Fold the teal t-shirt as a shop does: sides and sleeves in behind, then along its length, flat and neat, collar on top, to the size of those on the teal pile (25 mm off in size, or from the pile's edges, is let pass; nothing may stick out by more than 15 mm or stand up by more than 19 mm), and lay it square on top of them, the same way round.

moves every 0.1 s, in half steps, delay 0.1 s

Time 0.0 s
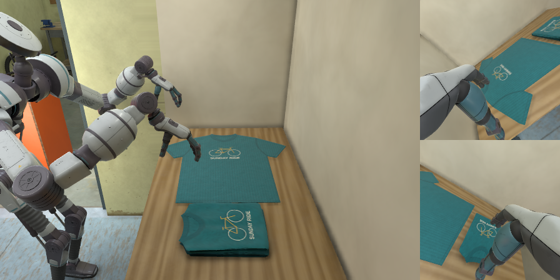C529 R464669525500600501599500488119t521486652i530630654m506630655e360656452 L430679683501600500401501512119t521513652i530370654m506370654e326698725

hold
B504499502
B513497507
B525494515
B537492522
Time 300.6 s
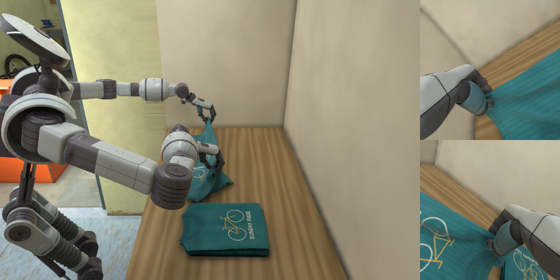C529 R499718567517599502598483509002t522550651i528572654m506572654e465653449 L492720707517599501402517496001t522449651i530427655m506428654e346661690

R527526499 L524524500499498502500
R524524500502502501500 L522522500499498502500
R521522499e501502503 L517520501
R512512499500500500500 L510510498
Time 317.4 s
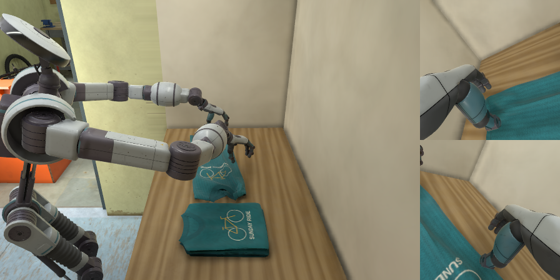C529 R534730618513599507587485547071t521512653i530604655m506604654e471655492 L504725698508600501406508467081t521493653i530391655m506391655e361660685

R498508561503488499500e494506550 L480492482497488501500
R498510556503488499500e493506548 L479496483497490501500t500502500m500498500
R498512550501490498500e492506545 L480496482497492501500i500499500
R498514546500490500500e493508543 L481500484499492502500i500499500
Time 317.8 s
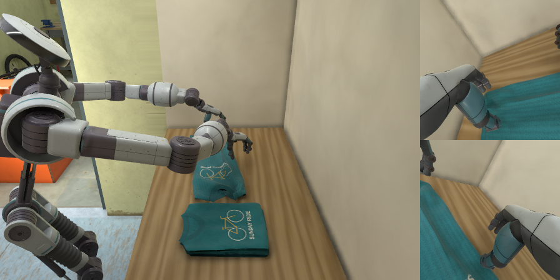C529 R533732630513599508582485555071t521512653i530604655m506604654e469656503 L500724694508600500409507459085t521495653i530390655m506389655e356660687

R498512541500490500500e493506539 L484498488499492502500
R498512537501492498500e493506534 L486498487497492501500i500499500m500499500
R501510531501494498500e493504530 L488498488497494501500
R499510526502496501500e492506525 L489500490499496502500
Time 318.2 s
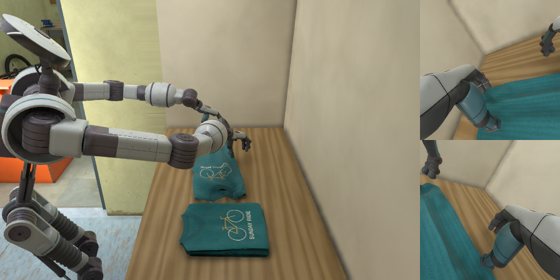C529 R533735639513599509578485560071t521512653i530604655m506604654e468657512 L496723691507600500411506454086t521495653i530389655m506389655e354660688

L494500495
R500500504501498498500
hold
R498500499500500500500
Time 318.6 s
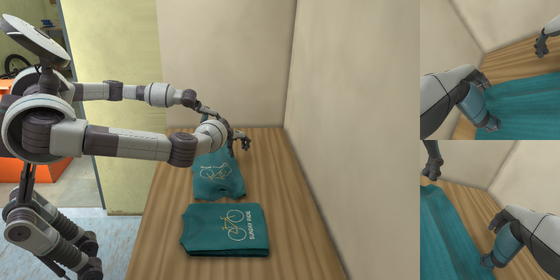C529 R533735641513599510577484561071t521512653i530604655m506604654e467657513 L495723690507600500412506453086t521495653i530389655m506388655e353660688

hold
R500502500
R500512500
R500524500
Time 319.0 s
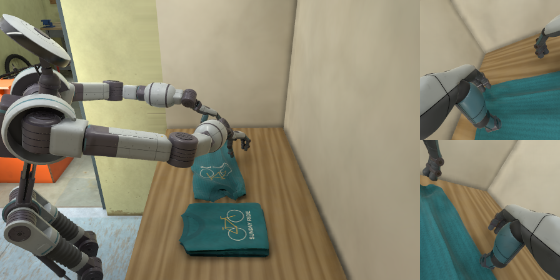C529 R533736641513599510578484561071t521512653i530604655m506604654e467658513 L495723690507600500412506453086t521495653i530389655m506388655e353660688

R500528500
R500528500
R500524500
R500518500
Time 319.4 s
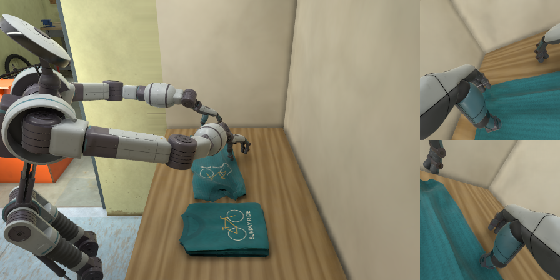C529 R533742641512599510578484561071t521512653i530604655m506604654e466661515 L495723690507600500412506453086t521495653i530389655m506388655e353660688

R500512500
R500508500
R504508500 L500500500
R511508501
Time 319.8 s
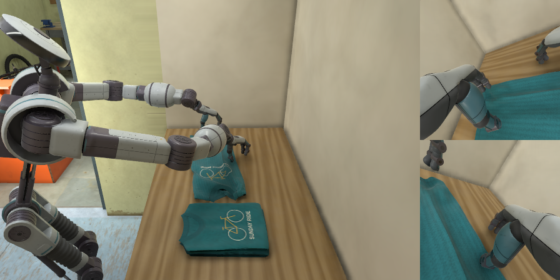C529 R533743641512599509578485561072t521512653i530604655m506604654e465662515 L495723690507600500412506453086t521495653i530389655m506388655e353660688

R514506502
R517506501
R518506500
R518506500
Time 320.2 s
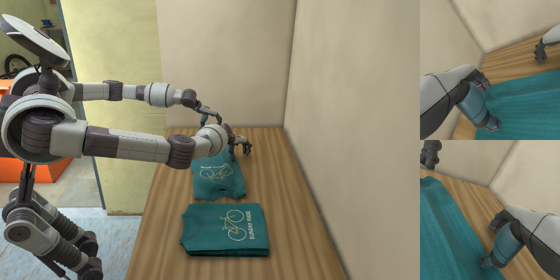C529 R536743641512599509578485561073t522511653i530604655m506604654e465662518 L495723690507600500412506453086t521495653i530389655m506388655e353660688

R515506501
R513504500i500501500m500501500e498494508 L501500498500498500500t500501500
R509494500501496498500t499501501 L495500491498494499500
R507480499500494500500m500502500 L492500483498492499500i500499500m500499500
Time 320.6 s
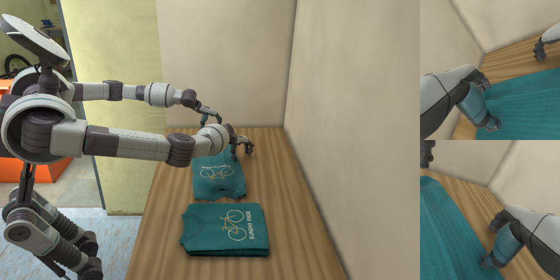C529 R538742641512599509577485562073t522511653i530605655m506604654e465660519 L495723689507600499413506451087t521496653i530389655m506388655e353660688

R504474500499492502500t499500500 L489504477498488499500
R502468501499492502500t500498500i500502500m500502500 L487500472498486499500t500501500
R500478500499488502500 L485500471498486499500
R500486500499484502500t500498500m500502500 L487500472497486501500i500499500m500499500
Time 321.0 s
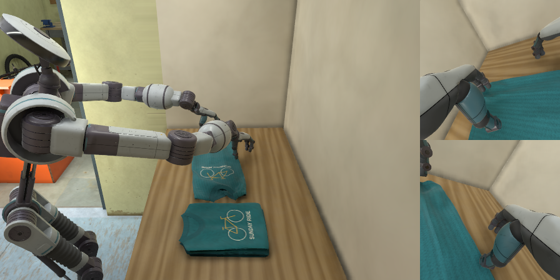C529 R539737641510599509573487567075t521510654i530606655m505606654e466657518 L492723684508600498418506443088t521496653i530388655m506388655e351662688

R501488498500482504500 L487502472497484501500
R498488499500482504500t500498499i500502500m500502500 L486502469497482501500t500501500i500499500m500499500
R495490497500482504500 L484504468497482501500e501504498
R492490498500480504500t500498500i500502500m500502500 L484502468498482499500t501502500i500499500m500499500
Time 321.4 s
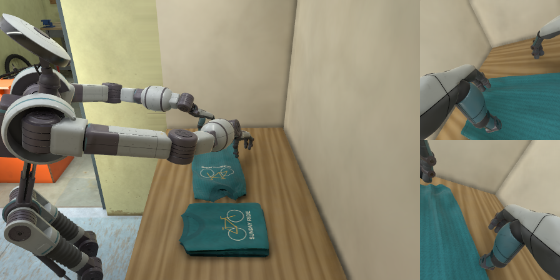C529 R538734641506599510563489577079t521508653i530608655m505608654e467656517 L489724677508600497426504433090t521497653i530387655m506387655e351664687

R492490498499478506500 L481502469498480499500
R489490499499478506500 L482504467497480501500i500499500m500499500
R487492500500476504500t500498500i500502500m500501500 L485504466497480501500t500501500i500499500m500499500
R486494498500476504500m500501500 L488504465496478500500i500498500m500498500
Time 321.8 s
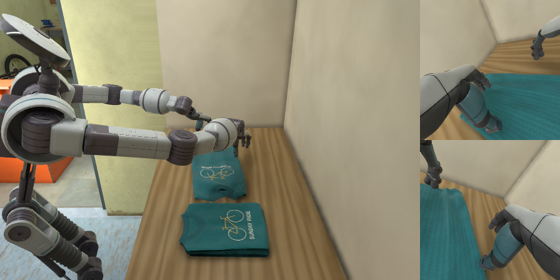C529 R535732641500599510549491587082t521507653i530609655m505609654e466657516 L485724670510599497437504422092t522498653i530386655m506386655e352666686

R484498497499476506500t500498500i500503500m500502500 L486506465496478500500m500499500
R484498497497476505500 L487506463497478501500t500501500m500499500
R484498497497476505500t501498500i500502500m500503500 L488506464497478501500m500499500e521510488
R484498497499476506500 L492506461497478501500t500501500i500499500
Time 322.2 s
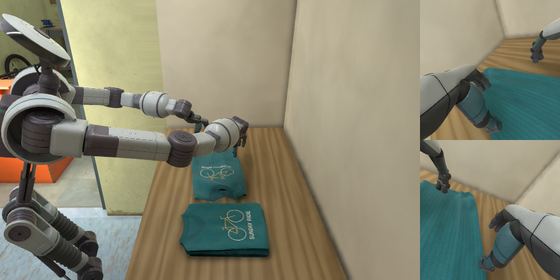C529 R531731640495599509533494594086t521505653i530612655m505611654e465659518 L482725662511599495452501412094t521499653i530385655m506385655e355670683

R484500497497476505500t500497500i500502500m500502500 L495506460497478501500t500501500
R484500497498476504500t500498500 L496506458500478500500t500501500m500499500
R484502497496478503500t500497500i500502500m500502500 L497508459500480500500
R483506494496478503500 L497512459500482500500t500501500i500499500m500499500
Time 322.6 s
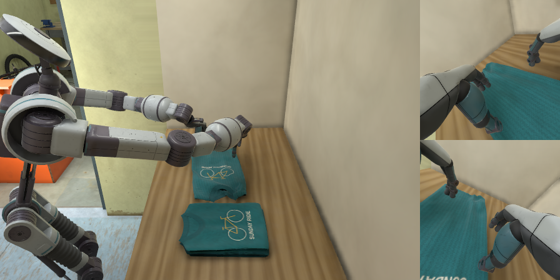C529 R527732639490599506515496599090t521502653i530613655m505613654e464661522 L481727653512599496467500406096t521500653i530384655m506384655e360674679

R481502498496478503500t500498500i499502500m500502500e493492523 L500512458500482500500m500499500
R480506495496478503500m500502500e494492522 L499514460500482500500t500501500m500499500
R481506493496480503500t500498500i500502500e493496519 L501514461500482500500
R481508493496482503500i500502500m501502500e491502518 L502514463500484500500i500499500m500499500
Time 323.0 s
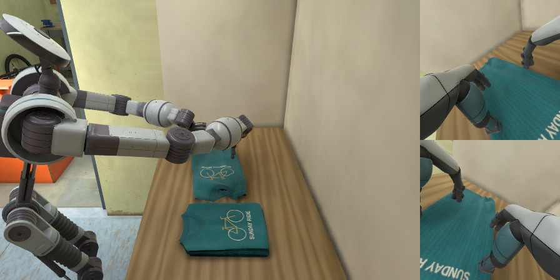C529 R523733638488599502499498600095t521500653i530615655m505616654e462660526 L481729645514599497480500402098t521502653i530383655m506383655e366679673

R482506496497482501500e491500518 L504512464500486500500
R480506495497482501500t500499500i500502500m500502500 L503514466500486500500
R483508494497484501500t500499500 L503514470500486500500
R485508495497486501500t500499500m500502500 L505512471502488501500t500501500m500499500e525508476
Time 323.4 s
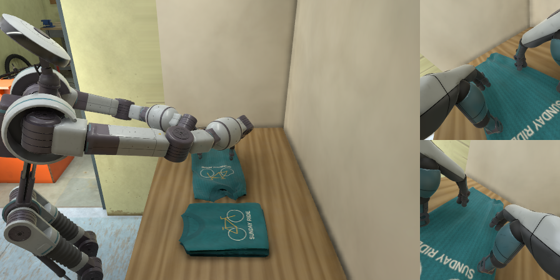C529 R519734637487599499486499599098t521498653i530618655m506617654e461660529 L482732637514599498491500400099t521502653i530382655m506382655e371683667

R486506496496488503500t500499500i500501500 L504510473502490501500
R488506497499490502500 L504508478500490500500
R492504498499494502500 L502506487
hold
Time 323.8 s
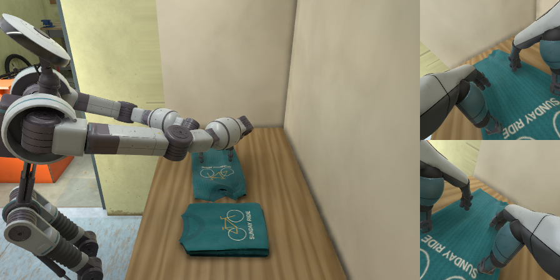C529 R516735636486599497478500598100t521497653i530618655m506619654e460661532 L483734633514599500498500400100t521503653i530382655m506382655e375684663

hold
hold
hold
hold
R500502500 L500502500
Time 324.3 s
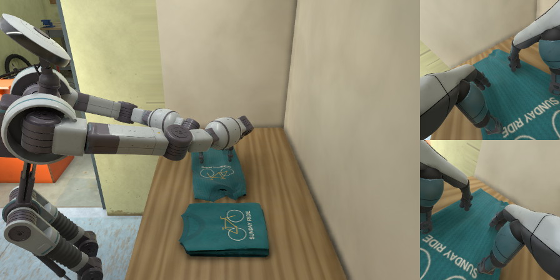C529 R517735636486599497478500598101t521497653i530618655m506619654e460660532 L483734633514599500498500400100t521503653i530382655m506382655e375684663

R500506500502502501500 L500506500501498498500
R500510500501504503500 L502510501502496496500
R501514498501506503500 L502512501504494497500
R502516501503506504500 L502516501504494497500
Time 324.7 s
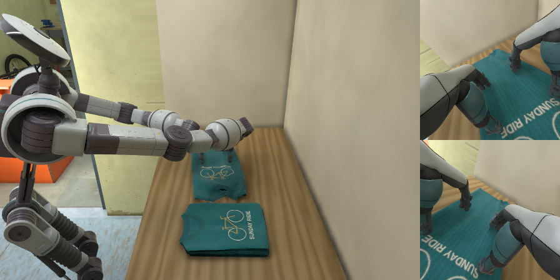C529 R516737636485599498481499598101t521497653i530618655m506619654e459662532 L483736633516599501500501400100t521503653i530382655m506382655e375685662

R503520499502506505500 L501520498504494497500
R500522500503506504500 L501522498502494496500
R499522502 L500522500502496496500
R501522498 L498522499
